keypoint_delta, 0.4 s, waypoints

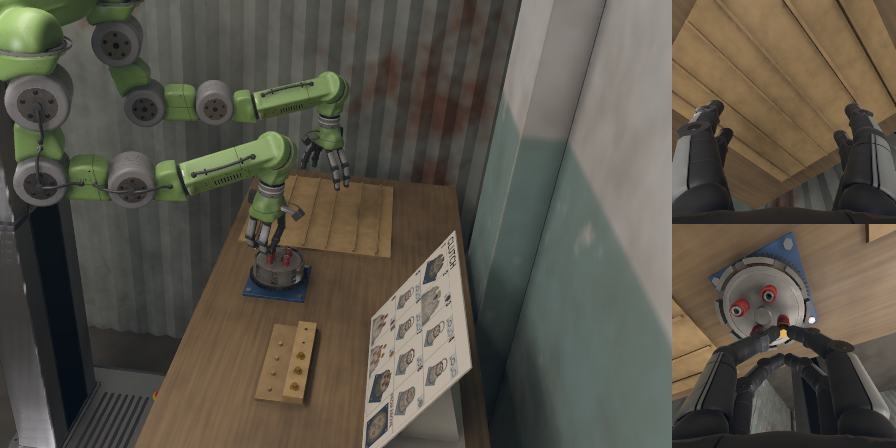R -105 872 1339, -9 100 4, -45 0 -89, 6, tips 19 -11 146, 18 11 146, -18 6 146, -18 -5 146. L 34 853 1700, 0 100 0, -64 0 77, 126, tips 18 76 146, 18 -76 146, -18 -71 147, -18 72 147. Base. Camera 975, 4 51 86, 100 -8 0

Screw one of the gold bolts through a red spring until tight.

R504501502525499495509500533t500508496i500488495m500489494r500512494 L500500500501499500501499500t500500500i500499499m500500500r500500500 B500500500
